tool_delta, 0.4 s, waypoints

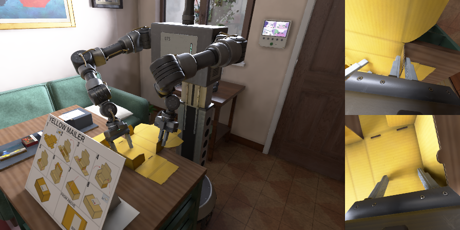R -211 611 801, 34 91 -25, -59 0 -81, 79. L -30 581 830, -21 94 -27, 81 1 -59, 14. Base. Camera 629, 2 46 89, 100 -4 0

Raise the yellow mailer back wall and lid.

R498499507500500500499 L499501501499500500496 B500500500
